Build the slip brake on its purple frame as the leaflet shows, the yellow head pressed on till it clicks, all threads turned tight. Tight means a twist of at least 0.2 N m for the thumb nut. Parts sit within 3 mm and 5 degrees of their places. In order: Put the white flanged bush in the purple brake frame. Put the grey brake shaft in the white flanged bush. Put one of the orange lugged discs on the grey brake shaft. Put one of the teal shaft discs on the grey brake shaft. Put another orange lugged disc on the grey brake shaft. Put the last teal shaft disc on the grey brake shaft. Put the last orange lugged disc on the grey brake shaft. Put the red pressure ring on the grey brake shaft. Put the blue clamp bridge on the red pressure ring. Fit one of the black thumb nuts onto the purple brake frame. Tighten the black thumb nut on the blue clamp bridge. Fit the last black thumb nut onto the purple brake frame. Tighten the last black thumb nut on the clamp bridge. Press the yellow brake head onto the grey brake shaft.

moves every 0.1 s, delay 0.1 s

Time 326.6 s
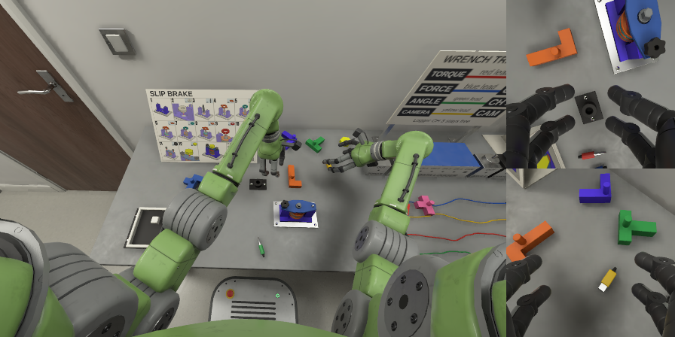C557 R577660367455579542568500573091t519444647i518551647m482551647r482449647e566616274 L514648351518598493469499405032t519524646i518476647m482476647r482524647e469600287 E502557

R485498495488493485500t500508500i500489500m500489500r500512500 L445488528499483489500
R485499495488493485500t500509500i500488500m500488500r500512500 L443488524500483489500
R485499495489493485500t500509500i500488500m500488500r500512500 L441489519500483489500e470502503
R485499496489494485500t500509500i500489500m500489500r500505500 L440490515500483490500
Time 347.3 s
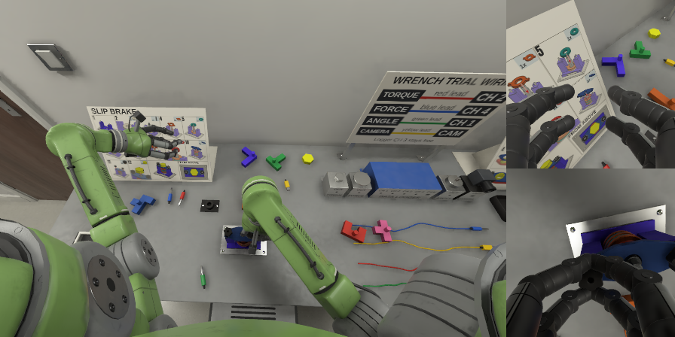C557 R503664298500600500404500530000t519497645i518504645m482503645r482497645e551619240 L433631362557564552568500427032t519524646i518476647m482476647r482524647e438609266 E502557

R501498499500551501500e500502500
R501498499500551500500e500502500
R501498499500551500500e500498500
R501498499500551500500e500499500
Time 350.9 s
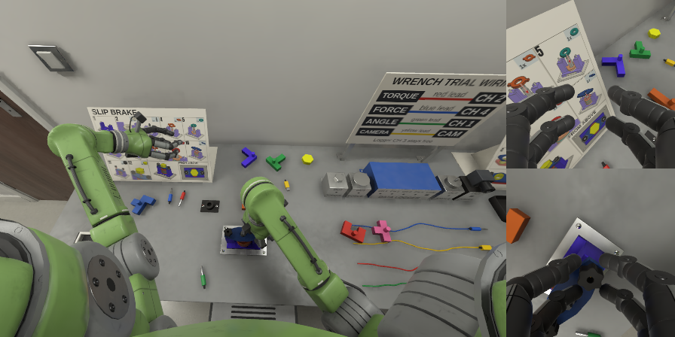C557 R503665298499600501565501424017t518484647i518517647m482517647r482483647e549631243 L433632362557564552568500427032t519524646i518476647m482476647r482524647e438609266 E502557

R501500499500448499500t500503500i500497500m500497500r500503500
R501499499500455500500t500506500i500495500m500494500r500505500
R501499499500465500500i500495500r500505500
R501500499500480500500t500506500i500494500m500494500r500505500
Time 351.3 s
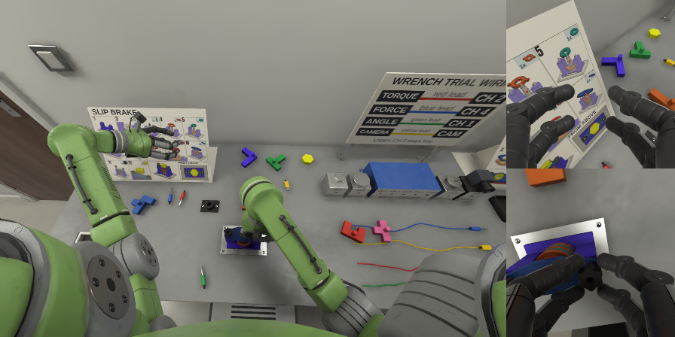C557 R503665298500600500599500486010t518488647i518513647m482513647r482486647e549630243 L433632362557564552568500427032t519524646i518476647m482476647r482524647e438609266 E502557

Rt500506500i500494500m500494500r500505500
Rt500500499i500494500m500494500r500506500
Ri500495499m500499499r500506499
Rt500505498i500496498m500495497r500504498
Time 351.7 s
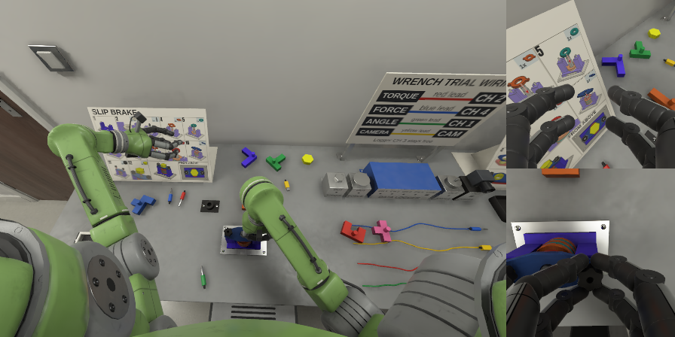C557 R503665298500600500600500497001t518490647i518508647m482509648r482491648e549630243 L433632362557564552568500427032t519524646i518476647m482476647r482524647e438609266 E502557

Rt500510497i500491495m500489495r500509495
R500499499501502500500t500511496i500489494m500486494r500512494
R500499499500514500500i500489495
R501499499500528501500m500489495
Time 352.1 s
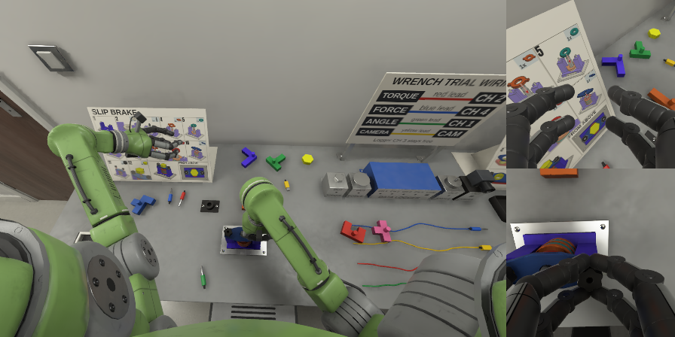C557 R503665298500600500600500493000t519494646i518506646m482506646r482493646e549631243 L433632362557564552568500427032t519524646i518476647m482476647r482524647e438609266 E502557

R501499499500541501500
R500499499500549500500t500507497m500488495r500511495
R500498499500553500500t500508497i500490495m500487494r500512494
R500498499501554500500t499508496i500488494m500485493r500514493
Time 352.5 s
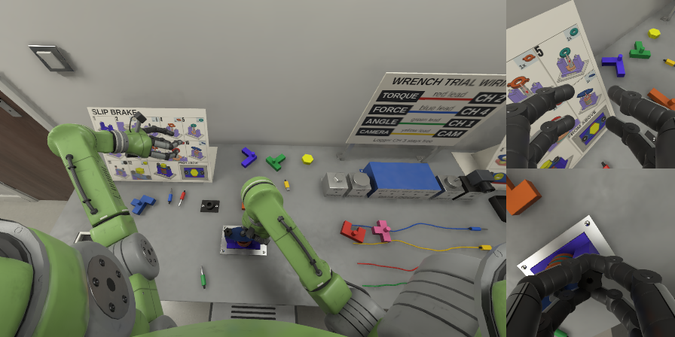C557 R503665298500600500576500435000t519497645i518503645m482506646r482493646e550628242 L433632362557564552568500427032t519524646i518476647m482476647r482524647e438609266 E502557

R500499500501554500500t499509496i500487493m500484492r500515493
R501498500500554500500i500486493
R501498499500553501500
R501499499500554501500
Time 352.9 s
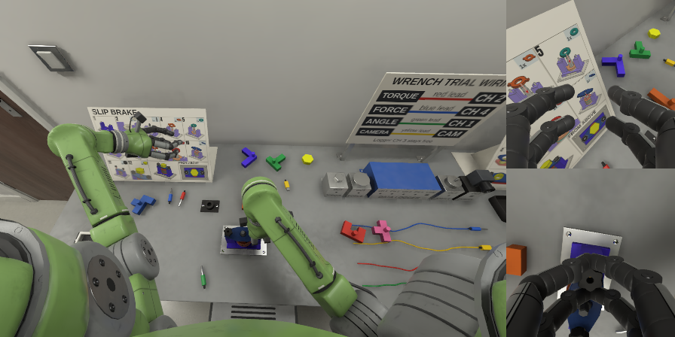C557 R503665298500600500505500400000t519497645i518504646m482503645r482496645e551622241 L433632362557564552568500427032t519524646i518476647m482476647r482524647e438609266 E502557

R501498499500554500500t499509495r500513493e501493499
R501498499500554500500m500486493
R501499499500554500500e500498500
R501498499500553501500e500503500 Le500501500
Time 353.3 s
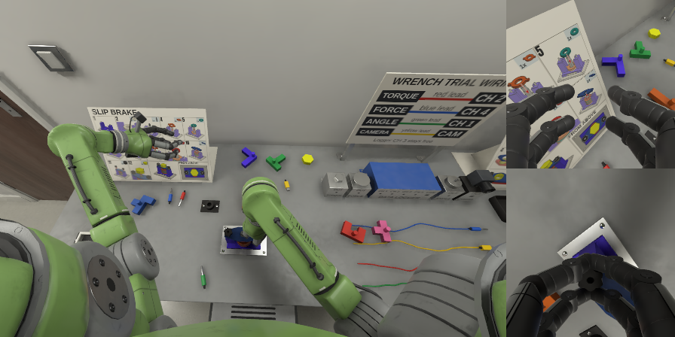C557 R503665298500600500431500427000t519497645i518504646m482503645r482496645e552619240 L433632362557564552568500427032t519524646i518476647m482476647r482524647e438609265 E502557

R502498499500553500500e500502500
R502498499500554500500e500498500
R501498499500554500500t499509496e500498500
R501498499501554500500e500500500
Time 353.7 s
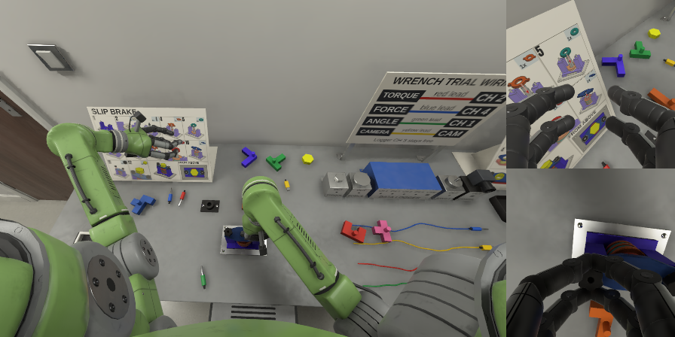C557 R503665298500600500400500499000t519498645i518504646m482503645r482496645e552619240 L433632362557564552568499427032t519524646i518476647m482476647r482524647e438609265 E502557

R501498499501554500500e500500500
R501498499500554501500i500485492r500513493e500500500
R501498499500554501500e500499500
R501498499500554500500e500499500
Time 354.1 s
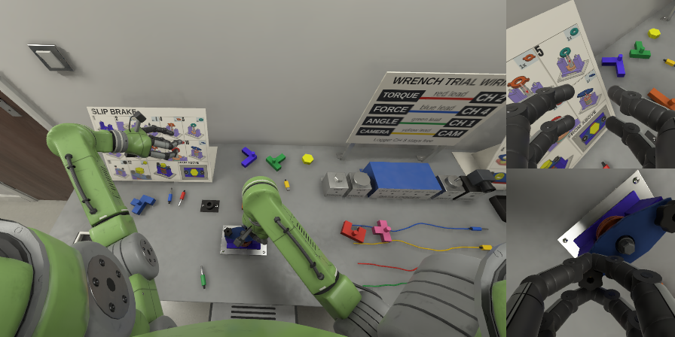C557 R503665298500600500430500572000t519498646i518504646m482503645r482496645e551619240 L433631362557564552568500427032t519524646i518476647m482476647r482524647e438609265 E502557

R501498499500554500500e500499500
R501498499500554500500m500486493e500501500
R501498498500554500500e500499499
R501498498501553500500m500487493e501498499
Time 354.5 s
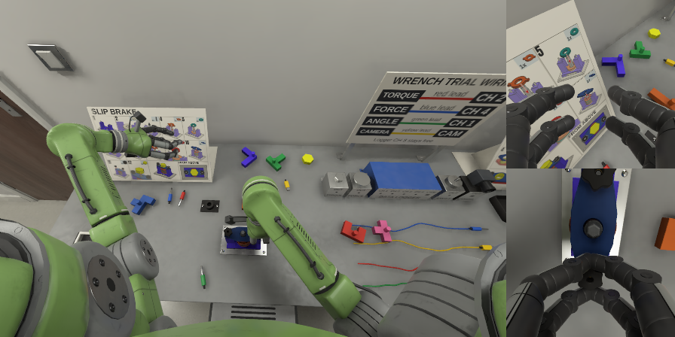C557 R503665298500600500503500600000t519497646i518504646m482502645r482496645e551619240 L433631362557564552568500427032t519524646i518476647m482476647r482524647e438609265 E502557

R501498499501546500500t499504497i500492495m500493495r500507496e500500500
R501498499500535500500t499494500i500503499m500505500r500496500e500501500
R501499499500520500500t499487501i500512501m500513501r500488501
R501499499500505500500t499487502i500514502m500513502r500487502
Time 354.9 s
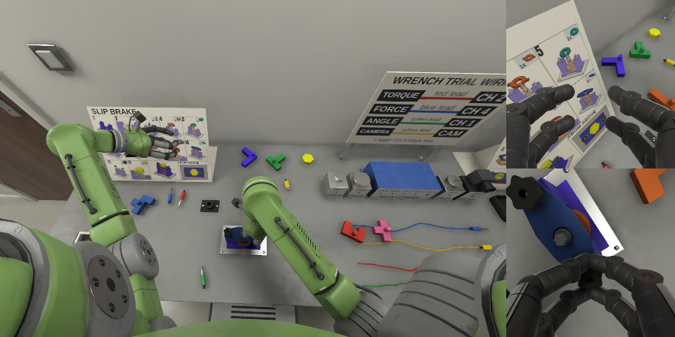C557 R503665298500600500560500580000t519494645i518505645m482505645r482494645e552619240 L433631362557564552568500427032t519524646i518476647m482476647r482524647e438609265 E502557

R501499498500487500500t499489501i500514502m500513502r500488502
R500500498500472500500t500496500i500506501m500506501
R500500499500459500500t500499500i500501500m500501500r500499500
R501500499500450500500t500501500i500498500
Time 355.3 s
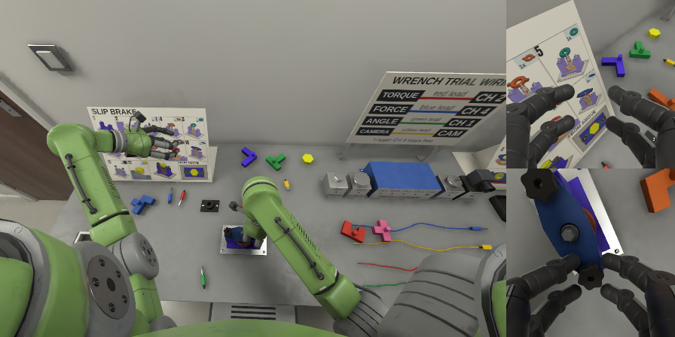C557 R503665298500600500538500593021t518482647i518518647m482518647r482482647e551619240 L433631362557564552568500427032t519524646i518476647m482476647r482524647e438609266 E502557

R501500499500446500500
R500500500500446500500t500501500r500501500
R500500499500446500500
R501499499500447500500
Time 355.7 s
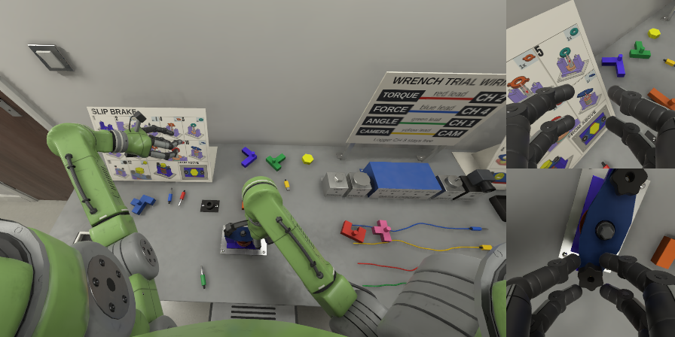C557 R503665298500600500460500591018t518483647i518517647m482517647r482483647e551623241 L433631362557564552568500427032t519524646i518476647m482476647r482524647e438609266 E502557

R501499499500447500500e500501500
R501500499500446499500e500498500
R501500499501446499500e500498500
R500500499500446500500e501500499
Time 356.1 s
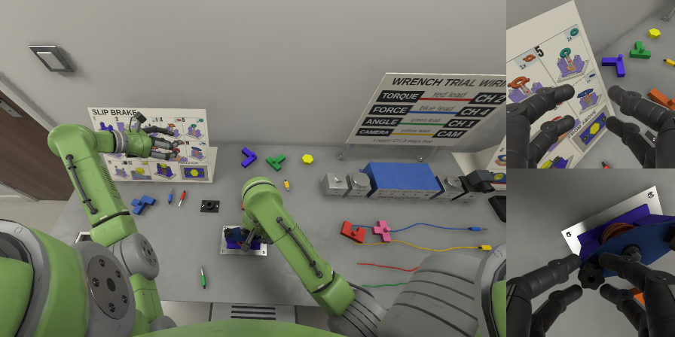C557 R503666298500600500406500534017t518483647i518516647m482517647r482483647e551625241 L433632362557564552568500427032t519524646i518476647m482476647r482524647e438609266 E502557

R500499499500446500500e500500500
R501499499500446500500e500500500
R501500499500446500500e500500500
R500500499500446500500e500500500
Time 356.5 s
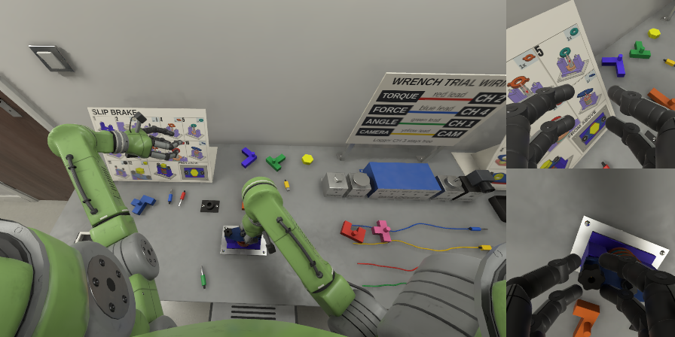C557 R503665298500600500410500455017t518483647i518516647m482517647r482483647e551625241 L433632362557564552568500427032t519524646i518476647m482476647r482524647e438609266 E502557

R500500499500446500500e500500500
R500499499501446500500
R501499499501447500500e501500499 Le500501500
R501499499500446500500e501498499
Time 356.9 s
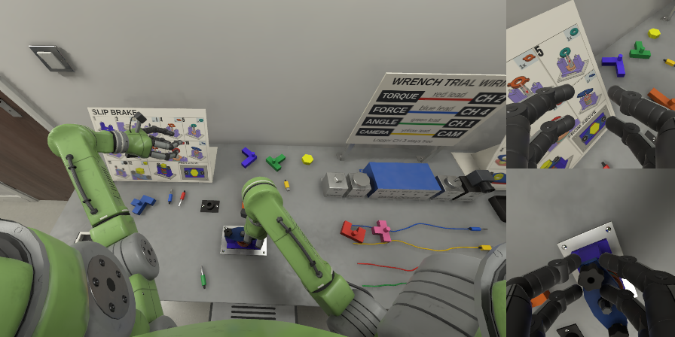C557 R503666298499600500470500405017t518483647i518516647m482517647r482483647e550626241 L433632362557564552568500427032t519524646i518476647m482476647r482524647e438609266 E502557

R501500499500446499500e500500500
R500500499501446500500e500502500
R500499499501446500500e501500499
R501499499500446500500e500500500
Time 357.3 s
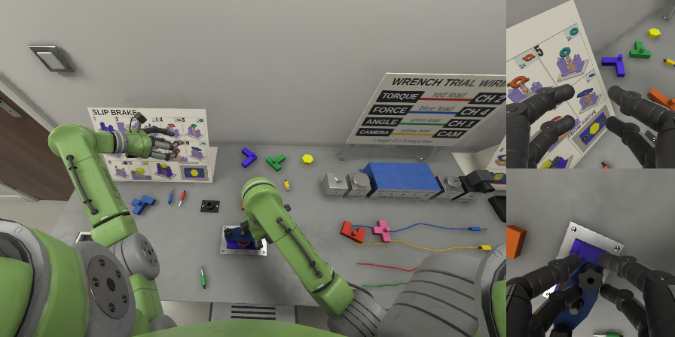C557 R503666298500600500549500413017t518483647i518516647m482517647r482483647e550625241 L433632362557564552568500427032t519524646i518476647m482476647r482524647e438610266 E502557

R501499499500446500500
R501500499500448500500t500503500i500497500m500497500r500503500
R500500499500455500500t500505500i500495500m500495500r500505500
R500500499500464500500t500505500i500495500m500495500r500505500
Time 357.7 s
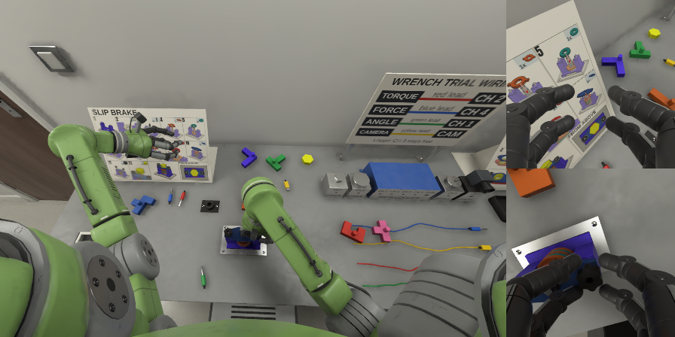C557 R503666298500600500596500473014t518485647i518515647m482516647r482484647e550627242 L433632362557564552568500427032t519524646i518476647m482476647r482524647e438610266 E502557

R500499499500480500500t500505500i500494500m500495500r500505500
Rt500505500i500494500m500495500r500505500
R501500498500499500500t500505500i500494500m500495500r500506500
Rt500501500i500495500m500497500r500506500
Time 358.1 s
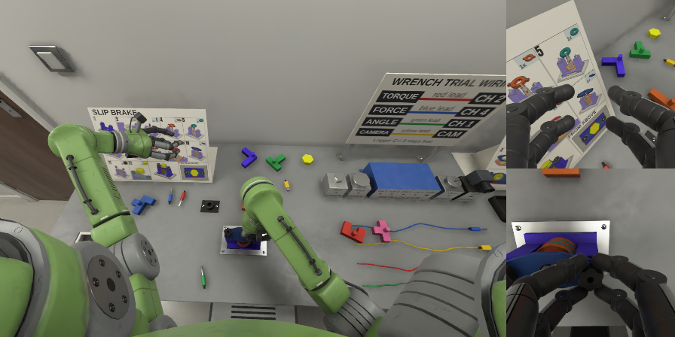C557 R503666298500600500600500498002t518491647i518509647m482510647r482490647e550629242 L433632362557564552568500427032t519524646i518476647m482476647r482524647e438610266 E502557

Rt500503499i500496498m500496498r500504498
R501500499t500507497i500490495m500490495r500509495
Rt500511495i500485492m500485493r500515492
R501500499501503500500t500513494i500483491m500483492r500517492
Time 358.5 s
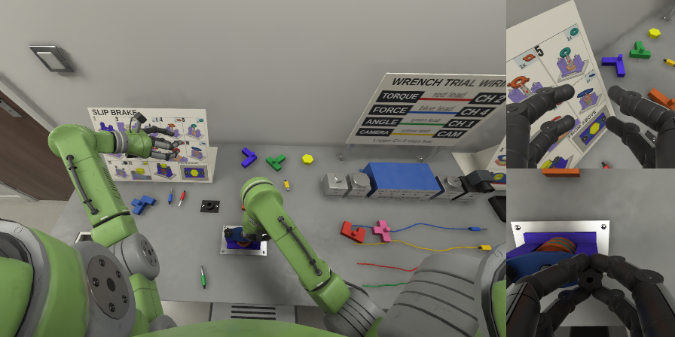C557 R503666298500600500600500498000t519493647i518506646m482507646r482493646e550629242 L433632362557564552568500427032t519524646i518476647m482476647r482524647e438610266 E502557

R501499499501514500500t500508496i500488495m500489495r500511495
R500499499500527500500i500489495
R500499499500541501500i500490495m500489495r500512494
R500499499500550501500t499505498i500491496m500490496r500511495
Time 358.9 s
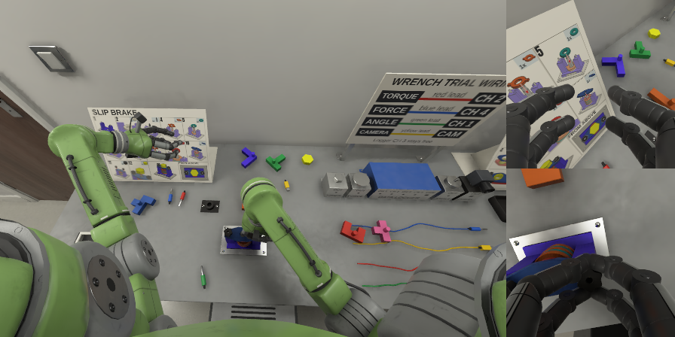C557 R503666298500600500595500470000t519497645i518503645m482506646r482494646e550628242 L433632362557564552568500427032t519524646i518476647m482476647r482524647e438610266 E502557

R500499499500553500500t499506498i500489495m500488495r500512495
R500499499500554500500t499507497i500488494m500486494r500514494
R500499500500554500500t499509495i500486492m500484492r500516492
R501499500500554500500i500485492
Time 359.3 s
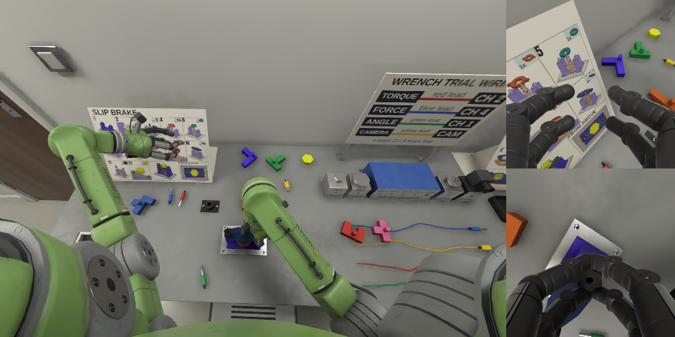C557 R503666298500600500545500410000t519496645i518503646m482506646r482495646e551623241 L433632362557564552568500427032t519524646i518476647m482476647r482524647e438610266 E502557

R501499499500554500500t499509496e502494498
R501498499501554500500r500513493
R501498499501554500500e501497499
R501499499500553501500e500501500
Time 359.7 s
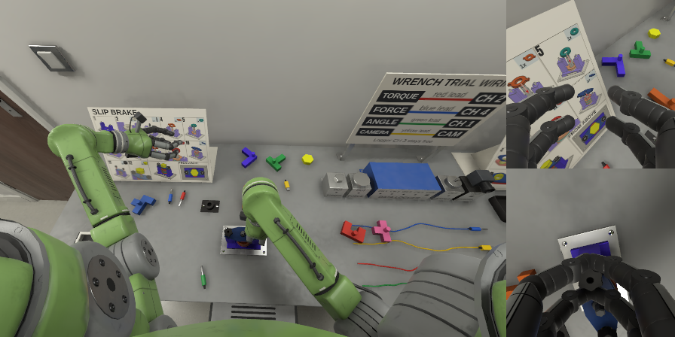C557 R503666298500600500466500406000t519496646i518503646m482504645r482497645e552619240 L433632362557564552568500427032t519524646i518476647m482476647r482524647e438609266 E502557

R501499499500553501500e499502501
R501498499500554500500e500499500
R501498499500554500500e500499500
R502499499500554501500e500501500
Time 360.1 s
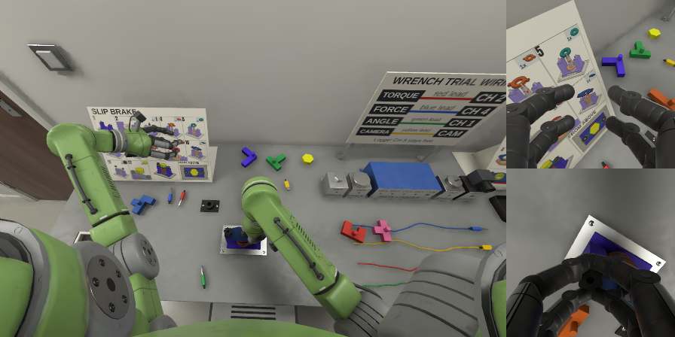C557 R503665298500600500409500459000t519496646i518503646m482504645r482497645e552619240 L433632362557564552568500427032t519524646i518476647m482476647r482524647e438609266 E502557

R502498499500554501500e500501500
R501498499500554500500t499509495e500499500
R501499499500554500500r500513493e500499500
R501498499500554500500e500499500
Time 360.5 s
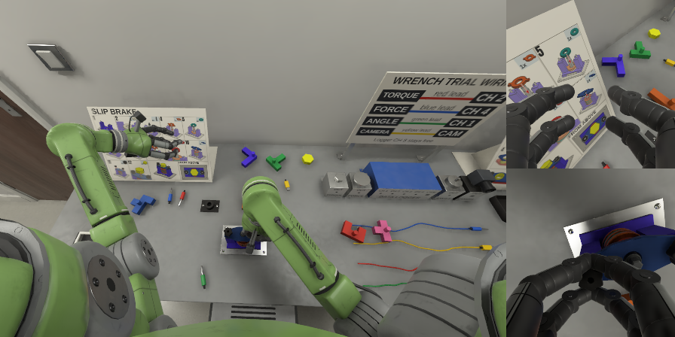C557 R503665298500600500407500538000t519497645i518503646m482504645r482497645e552619240 L433631362557564552568500427032t519524646i518476647m482476647r482524647e438609266 E502557

R501498499500555500500e500500500
R501498499501554500500e500501500
R501498499501554500500e501499499
R501498499500554501500e501498499
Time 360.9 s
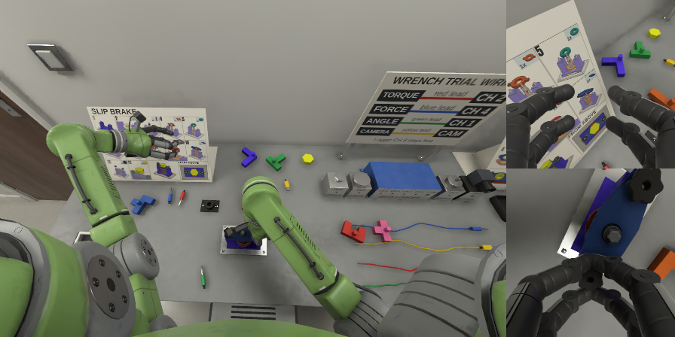C557 R503665298500600500464500593000t519496645i518503646m482504645r482497645e551619240 L433631362557564552568500427032t519524646i518476647m482476647r482524647e438609266 E502557

R501498499500554501500e500500500
R501498499500553500500e500499500
R501498499500546500500t499504497i500492495m500493496r500507496e500500500
R501498499500536500500t499495500i500504499m500504500r500495500
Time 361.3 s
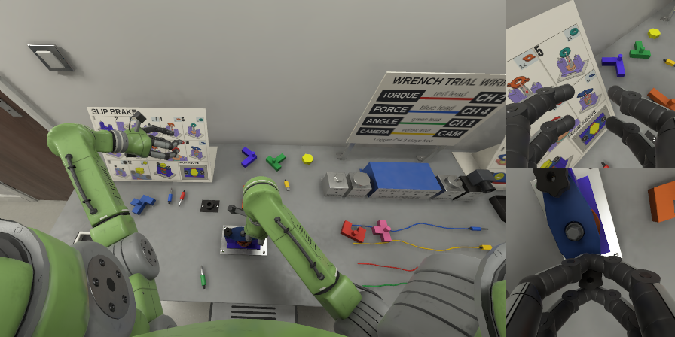C557 R503665298500600500541500591000t519496645i518503646m482504645r482497645e552619240 L433632362557564552568500427032t519524646i518476647m482476647r482524647e438609265 E502557

R501499498500520500500t499488501i500513501m500512501r500487501
R501499498500504500500t499487502i500514502m500513502r500487502
R501499499501487500500t500489502i500514502m500513502r500487502
R501500499501472500500t500496501m500506501r500494501
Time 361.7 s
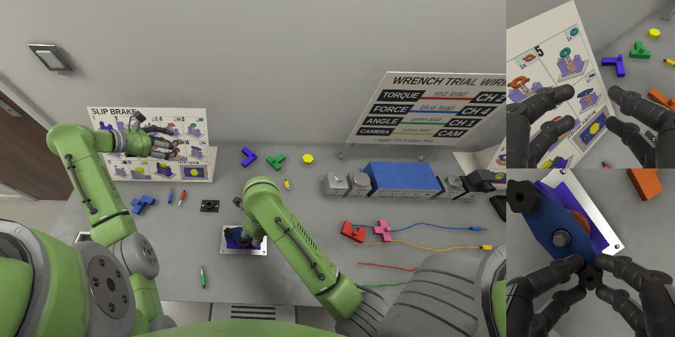C557 R503665298499600500559500581014t518484647i518514646m482515646r482485646e552618240 L433631362557564552568500427032t519524646i518476647m482476647r482524647e438609266 E502557

R500500499500459499500t500501500i500502500m500501500r500499500
R500500499500450499500i500498500
R500500499500447500500m500498500r500502500
R501500499500447500500
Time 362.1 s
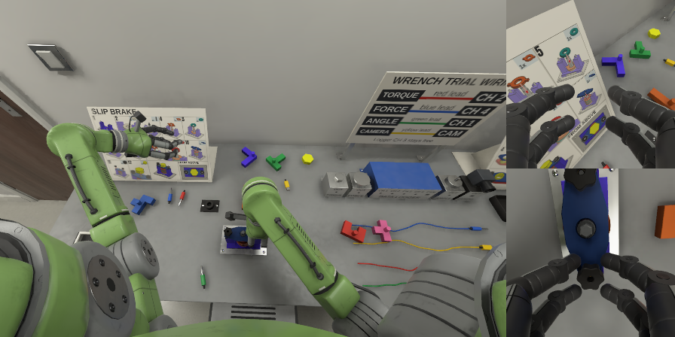C557 R503665298500600501499499600018t518483647i518518647m482518647r482482647e551620240 L433631362557564552568500427032t519524646i518476647m482476647r482524647e438609266 E502557

R501499499500446500500
R501500499500446500500
R501500499500446500500
R500499499500446499500e499501501
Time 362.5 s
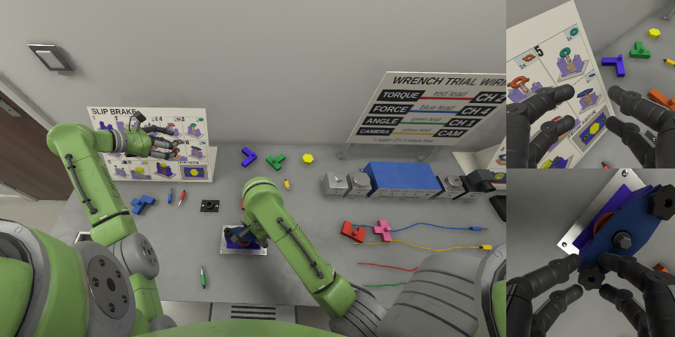C557 R503665298499600500427499569017t518484647i518516647m482516647r482484647e551624241 L433631362557564552568500427032t519524646i518476647m482476647r482524647e438609266 E502557

R500499499500446499500e500497500
R501500499500446500500e500498500
R501500499500446500500e500500500
R500499499500446500500e500500500
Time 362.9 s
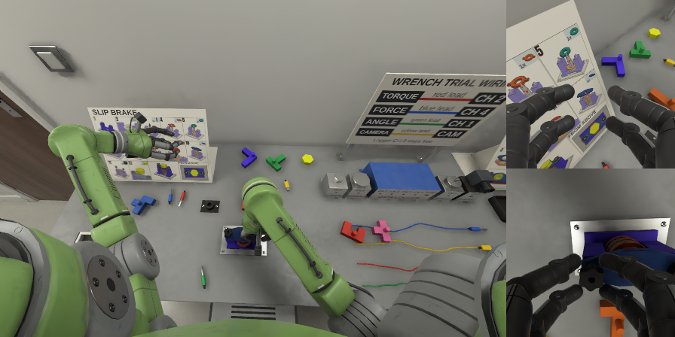C557 R503666298500600500400500494017t518484647i518516647m482516647r482484647e551625241 L433632362557564552568500427032t519524646i518476647m482476647r482524647e438610266 E502557

R500500499500446500500e500500500
R500500499501446500500e500500500
R501500499501447500500e500500499
R501499499500446500500e500500500
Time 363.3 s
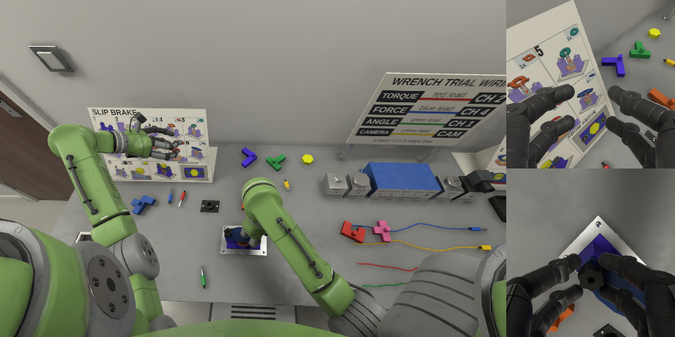C557 R503666298500600500435500424017t518484647i518516647m482516647r482484647e551625241 L433632362557564552568500427032t519524646i518476647m482476647r482524647e438610266 E502557

R501499499500446500500e500500500
R500499499501446500500
R500500499501446500500e500500500 Le500501500
R501500499500446499500
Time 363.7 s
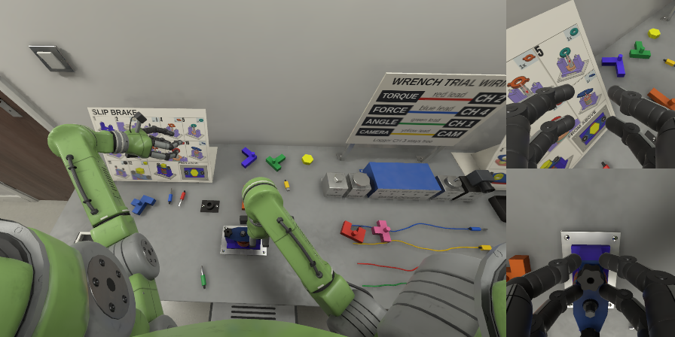C557 R503666298499600500510501401017t518484647i518516647m482516647r482484647e551626241 L433632362557564552568500427032t519524646i518476647m482476647r482524647e438610266 E502557

R501500499500446499500
R500499499501446500500
R501499499501446500500
R501500499500448500500t500503500i500497500m500497500r500504500
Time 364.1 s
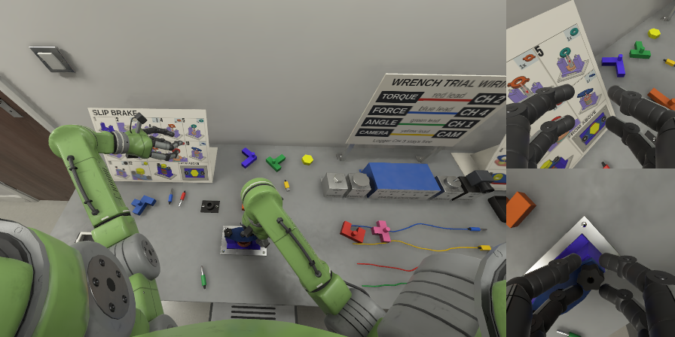C557 R503666298500600501579500439017t518484647i518516647m482516647r482484647e550628242 L433633362557564552568500427032t519524646i518476647m482476647r482524647e438610266 E502557

R501500499500455500500t500506500i500495500m500495500r500506500
R501499499500465500500i500495500m500495500r500506500
R500499499500480500500t500506500i500494500m500495500r500506500
R500500499500493500500t500506500i500494500m500495500r500506500
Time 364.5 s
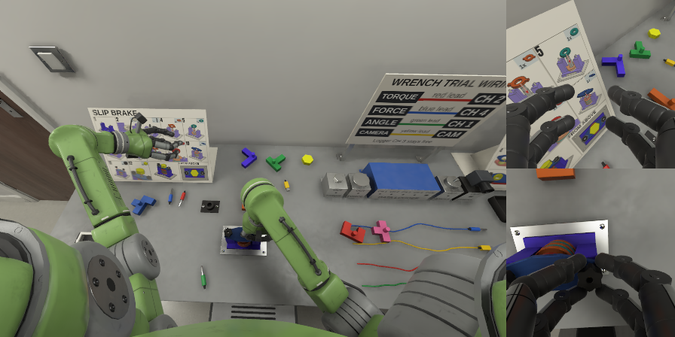C557 R503666298500600500600500495007t518489647i518512647m482512647r482489647e549631242 L433633362557564552568500427032t519524646i518476647m482476647r482524647e438610266 E502557

Rt500501500i500494500m500494500r500507500
Rt500502499i500498499m500498499r500503499
Rt500506497i500493496m500492496r500508495
Rt500510496i500488494m500488494r500513493
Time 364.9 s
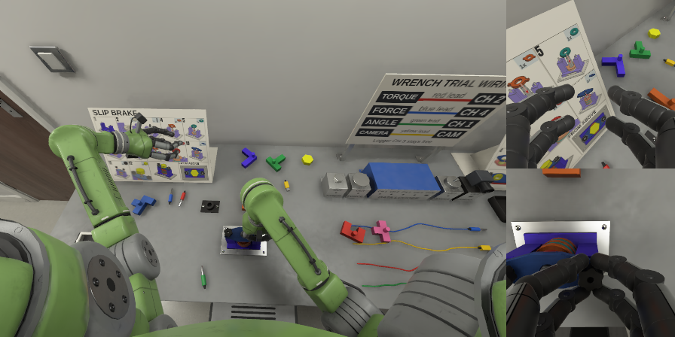C557 R503666298500600500600500498000t518492647i518508647m482509647r482492648e549631243 L433633362557564552568500427032t519524646i518476647m482476647r482524647e438610266 E502557

R501499499500503500500i500489495
R501499499500514500500m500489495
R501499499500528500500
R501499499500541500500t500508496i500489495m500489495r500512494
